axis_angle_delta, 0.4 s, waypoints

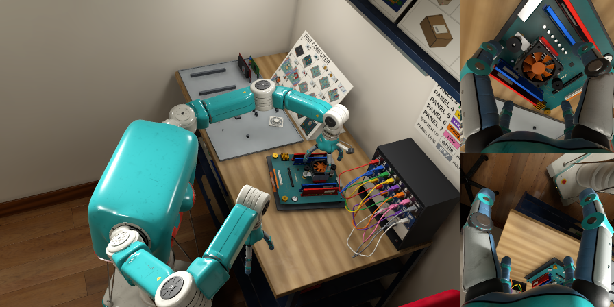R 367 -176 242, 0 -1 -100, -24 97 -1, 126, tips 0 -73 123, 72 0 123, 0 72 123, -72 0 123. L 583 321 132, 0 0 -100, 30 -96 0, 115, tips 0 63 123, 65 0 124, 0 -65 124, -65 0 124. Base. Camera 388 -826 1326, -9 67 -73, 98 19 5

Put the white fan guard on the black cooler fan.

right position: 0.0 0.0 0.0; ring: 0.0 0.0 0.0
left position: -4.8 7.4 -0.4; rotation: 0.01 0.01 1.00 8.0; gripper: 8.9; thumb: 0.0 -1.0 0.0; index: -1.7 0.0 0.0; middle: 0.0 1.7 0.0; ring: 1.8 0.0 -0.1
base: 0.0 0.0 0.0
